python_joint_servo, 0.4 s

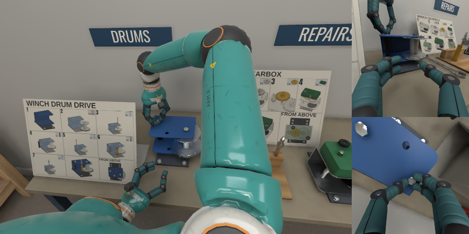R joints 121 43 -118 75 -56 65 109, 566 -139 143, 0 0 -100, -38 92 0, 6, tips 0 -12 145, 12 13 146, -12 10 145. L joints 17 14 -58 112 -58 -31 155, 379 -124 74, 79 -61 0, -61 -79 0, 38, tips 0 28 145, 12 -27 147, -12 -27 146. Torso joints 463. Base. Camera -11 -182 648, 75 -4 -66, -10 -99 -6
right.servo_j([2.111, 0.751, -2.057, 1.304, -0.972, 1.134, 1.910])
right.gripper.move(0.006)
right.move_thumb(0.000, -0.012, 0.145)
right.move_index(0.012, 0.013, 0.146)
right.move_middle(-0.012, 0.010, 0.145)
left.servo_j([0.305, 0.236, -1.020, 1.952, -1.017, -0.540, 2.707])
left.gripper.move(0.038)
left.move_thumb(0.000, 0.028, 0.145)
left.move_index(0.012, -0.027, 0.147)
left.move_middle(-0.012, -0.027, 0.146)
torso.move(0.463)
base.move(0.000, 0.000, 0.000)

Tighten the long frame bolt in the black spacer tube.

right.servo_j([2.173, 0.725, -2.171, 1.316, -0.862, 1.074, 2.649])
right.gripper.move(0.000)
right.move_thumb(0.000, 0.000, 0.141)
right.move_index(0.012, 0.006, 0.144)
right.move_middle(-0.012, 0.005, 0.143)
left.servo_j([0.304, 0.237, -1.020, 1.953, -1.018, -0.540, 2.707])
